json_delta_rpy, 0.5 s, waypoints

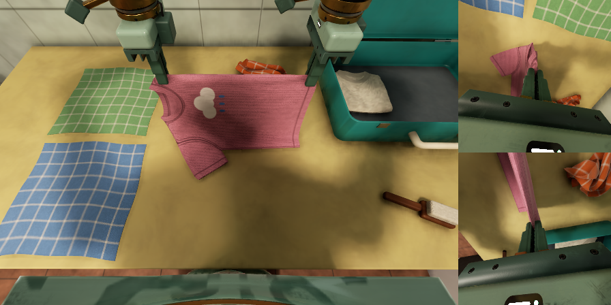R 526 -167 952, 0 0 -100, 100 1 0, 4. L 527 136 956, 0 -1 -100, 100 -1 0, 4. Base. Head 0 60. Camera 186 0 1237, 50 0 -87, 0 -100 0

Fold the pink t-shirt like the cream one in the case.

{"right": {"position": {"x": 27.2, "y": 0.3, "z": 66.9}, "rotation": {"roll": 0.0, "pitch": 0.0, "yaw": 0.2}, "grip": 0.00}, "left": {"position": {"x": 26.2, "y": -0.2, "z": 66.0}, "rotation": {"roll": 0.2, "pitch": 0.0, "yaw": -0.5}, "grip": 0.00}, "base": {"forward": 0.1, "left": 0.3, "turn_left": 0.0}}
